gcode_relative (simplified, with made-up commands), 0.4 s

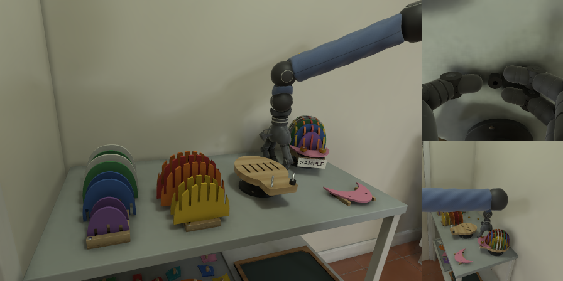R 801 -124 805, 0 -7 -100, 100 -3 0, 25, tips 0 -24 158, 15 23 160, -15 23 160. Camera 59 504 1216, 86 -39 -32, -40 -92 5

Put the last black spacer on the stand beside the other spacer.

G91 G1 X-0.3 Y0.1 Z-1.4 A0.0 B0.0 C0.0 S16.0
M100 (thumb) 0.0 5.7 0.0
M100 (index) 0.0 -4.7 -0.2
M100 (middle) 0.0 -4.6 0.1
